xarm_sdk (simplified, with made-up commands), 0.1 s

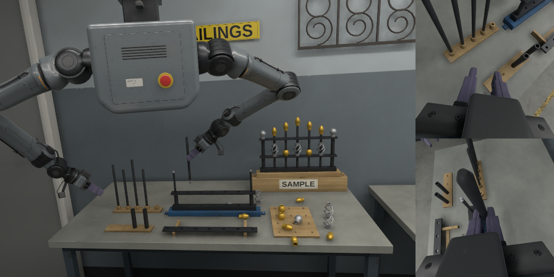R 360 -132 1028, 19 72 -67, 97 -25 0, 11. L 276 288 938, 32 -64 -70, -89 -45 0, 29. Base. Camera -1088 -66 1468, 97 -11 -24, -12 -99 -6
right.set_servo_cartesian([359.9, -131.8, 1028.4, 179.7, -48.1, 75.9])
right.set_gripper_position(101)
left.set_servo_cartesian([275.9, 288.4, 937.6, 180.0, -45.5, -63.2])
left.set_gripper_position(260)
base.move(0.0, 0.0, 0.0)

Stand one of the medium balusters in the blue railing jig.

right.set_servo_cartesian([344.6, -168.0, 1039.4, 179.7, -48.1, 68.4])
right.set_gripper_position(0)
left.set_servo_cartesian([275.7, 288.2, 937.5, 180.0, -45.5, -63.2])
base.move(-0.1, 0.1, 0.0)
